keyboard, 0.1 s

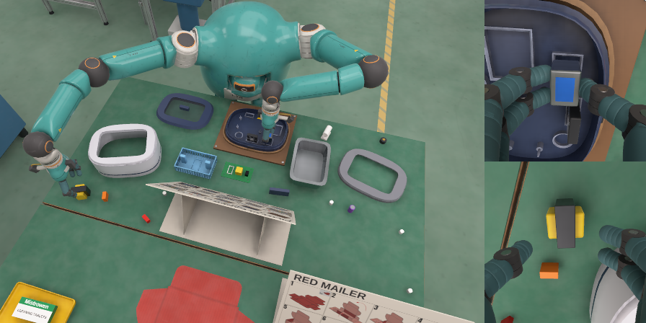R -558 1016 527, 1 100 1, -17 -1 98, 60, tips 0 -39 146, 12 38 147, -12 38 147. L 100 1041 746, 0 100 1, -26 1 -96, 20, tips 0 19 145, 12 -19 146, -12 -19 147. Base. Camera 1100, 0 86 52, 100 0 0

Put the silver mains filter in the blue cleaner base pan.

R> a1 f6 L> x15
